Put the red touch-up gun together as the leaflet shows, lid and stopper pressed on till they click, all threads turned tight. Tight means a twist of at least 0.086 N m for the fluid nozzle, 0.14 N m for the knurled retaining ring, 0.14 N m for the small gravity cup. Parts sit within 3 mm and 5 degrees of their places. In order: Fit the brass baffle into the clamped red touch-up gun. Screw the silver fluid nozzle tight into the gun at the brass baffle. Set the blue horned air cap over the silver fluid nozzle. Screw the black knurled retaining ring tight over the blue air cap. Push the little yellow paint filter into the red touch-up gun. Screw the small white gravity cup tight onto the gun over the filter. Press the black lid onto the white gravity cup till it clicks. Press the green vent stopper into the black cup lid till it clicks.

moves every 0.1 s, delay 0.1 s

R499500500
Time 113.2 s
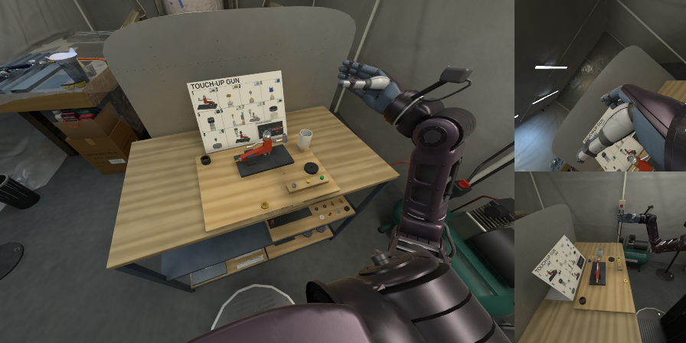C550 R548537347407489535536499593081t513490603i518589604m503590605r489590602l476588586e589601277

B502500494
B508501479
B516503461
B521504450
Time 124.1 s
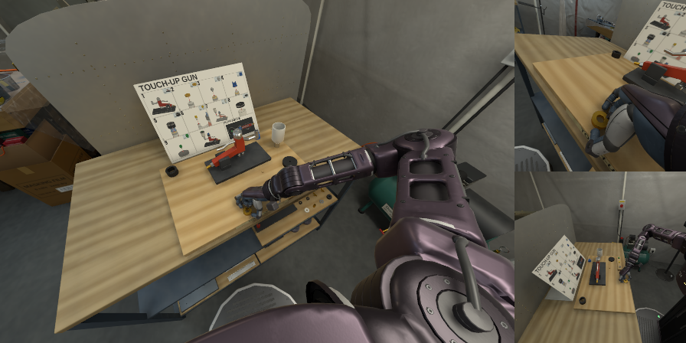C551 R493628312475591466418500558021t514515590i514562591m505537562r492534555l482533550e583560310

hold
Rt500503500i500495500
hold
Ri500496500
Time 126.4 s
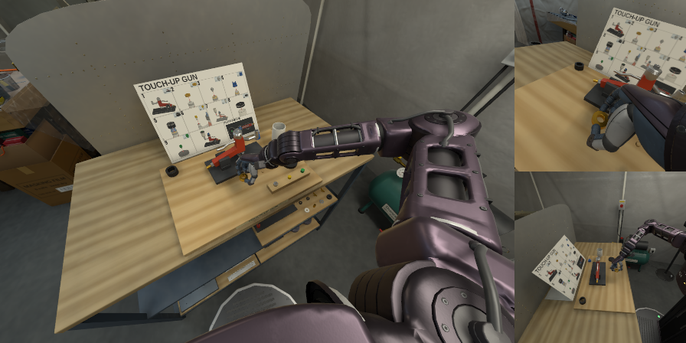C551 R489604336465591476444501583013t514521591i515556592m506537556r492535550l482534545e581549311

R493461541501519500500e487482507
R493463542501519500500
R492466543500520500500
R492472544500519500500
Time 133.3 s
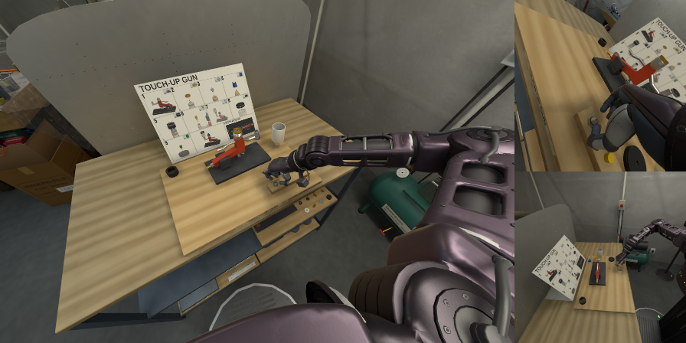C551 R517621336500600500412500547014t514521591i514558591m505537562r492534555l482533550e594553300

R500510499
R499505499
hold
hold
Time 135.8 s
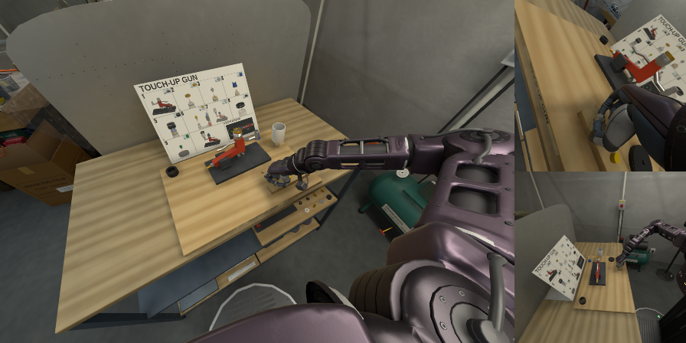C551 R517621336500600500412500548005t515526590i515550591m505537554r492535548l482534543e594553300

R489474509500495500500
R481468517500489500500e485484514
R474465524500485499500t500505499i501494498r500501499e475482522
R470462528500483500500e470483524
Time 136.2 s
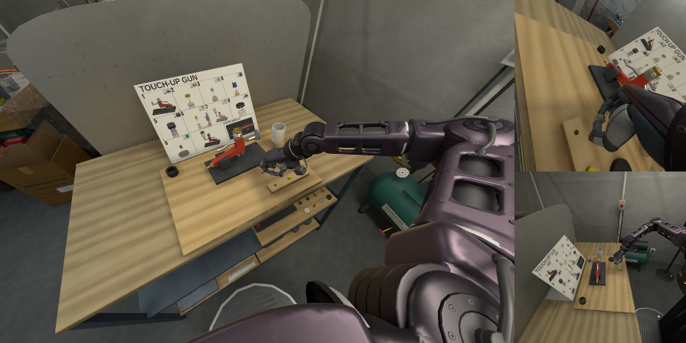C551 R510607344501600500406501533005t515526590i516550592m505538553r491536547l482535543e589547305

R469461528500482500500
R469461528501482501500
R469463527501482500500
R468464528500482500500
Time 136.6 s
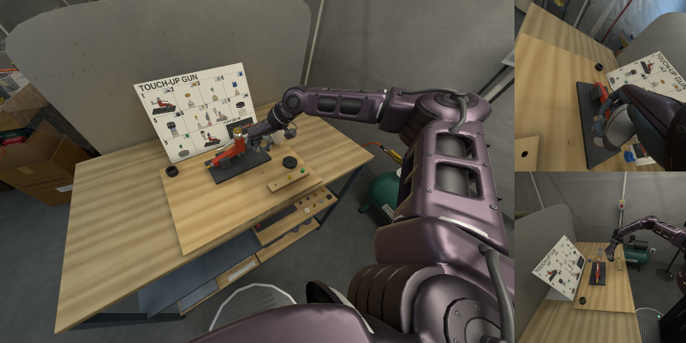C551 R499593354500600500401500512005t514526591i516550592m505538553r491536547l482535543e575542314

R467467529500482500500
R468475529500483501500
R472486526500486500500
R480498518501491500500
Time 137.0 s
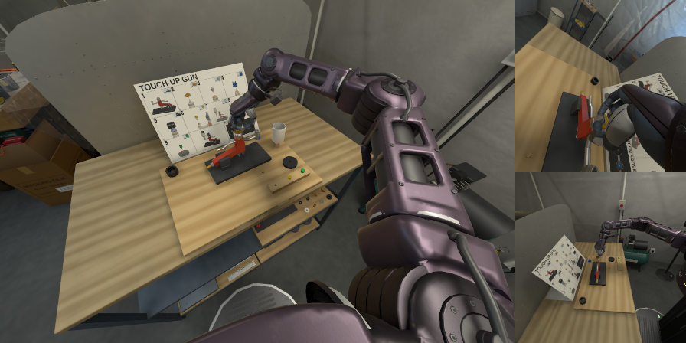C551 R487583366500600499401500488005t514526591i516550592m505538553r491536547l482535543e553542322

R489506509501496500500
R497506502501499500500
hold
R500500499
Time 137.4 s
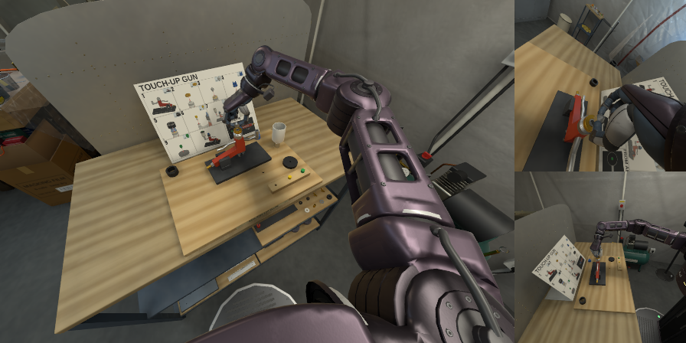C551 R484585368500600500401500484005t514526591i516550592m505538553r491536547l482535543e548544323

hold
hold
R500500499498500504500
R500501499496500508500
R500502499494500509500
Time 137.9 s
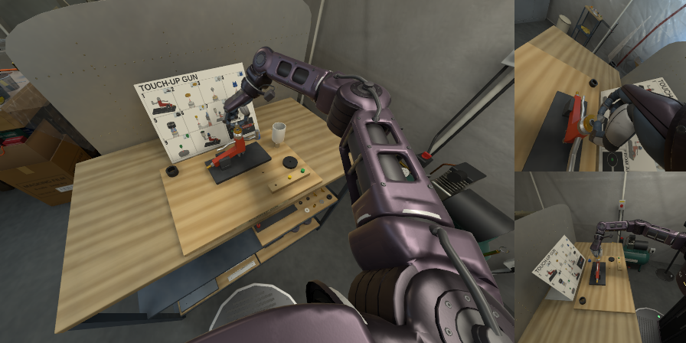C551 R484586368493600496402493484005t514526591i516550592m505538553r491536547l482535543e549546323

R500503499494500508500
R499503498496500505500e500504500
R499504498
hold
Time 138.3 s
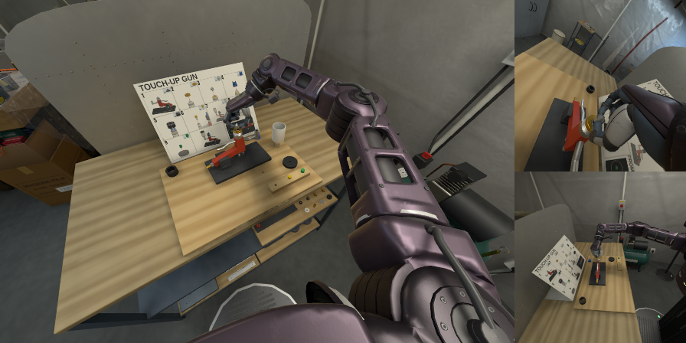C551 R484586368487599491402486485005t514526591i516550592m505538553r491536547l482535543e549547323

hold
R499501499500500500500
hold
R499500499
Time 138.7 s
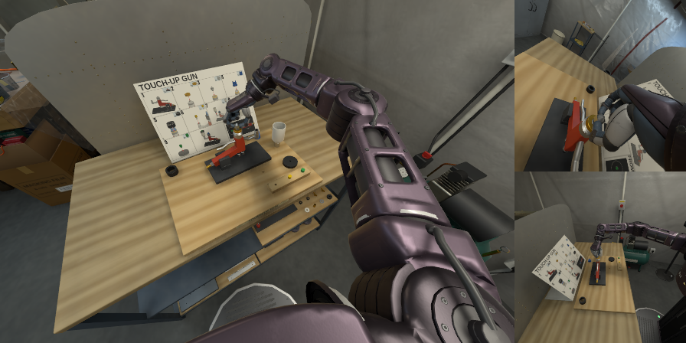C551 R484586368487599491402486485005t514526591i516550592m505538553r491536547l482535543e548547324

hold
R499499499
hold
hold
